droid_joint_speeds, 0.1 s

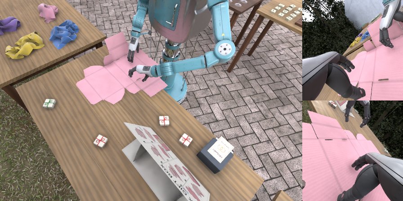R joints 4 12 -41 115 -2 -74 19, 344 -43 814, -5 -3 -100, 90 42 -6, 83, tips 15 -3 124, 21 96 125, 4 96 125. L joints 45 53 -71 94 104 -18 -50, 478 161 867, 19 -32 -93, -54 75 -37, 62, tips 15 -8 125, 21 -85 126, 4 -85 126. Torso joints 366. Base. Camera 900 717 1669, -39 -39 -83, -75 65 4

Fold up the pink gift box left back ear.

[-0.24, 0.11, -0.02, -0.01, -0.22, 0.55, 0.10, 0.13, 0.000, 0.000, 0.000, 0.000, 0.000, 0.000, 0.000, 0.000, 0.000, -0.77, -0.40, 1.32, -0.76, 1.24, -1.08, -1.94, 0.35, 0.000, 0.000, 0.000, 0.000, 0.000, 0.000, 0.000, 0.000, 0.000, 0.000, 0.000, 0.000, 0.00]
